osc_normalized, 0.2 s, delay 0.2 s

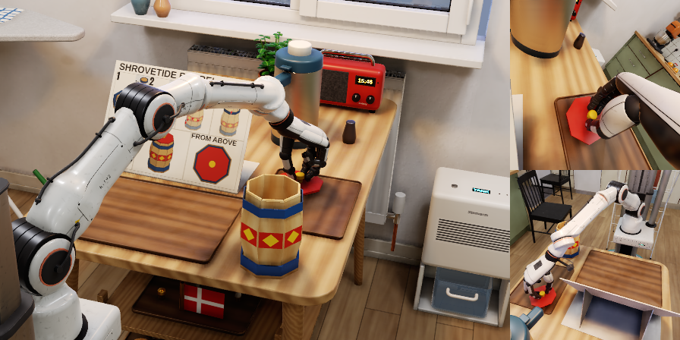R 825 -339 793, 1 -1 -100, 70 -71 1, 19, tips 22 44 177, 34 84 178, 9 84 178, -14 57 94, -30 55 85. Base. Camera -979 -695 1772, 85 23 -47, 28 -96 4

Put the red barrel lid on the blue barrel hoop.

[0.000, 0.000, 0.000, 0.000, 0.000, 0.000, 0.97, 0.002, 0.025, -0.008, -0.001, -0.014, -0.004, 0.000, -0.007, -0.002, 0.000, 0.000, -0.007, 0.003, 0.000, -0.009, 0.000, 0.000, 0.000]
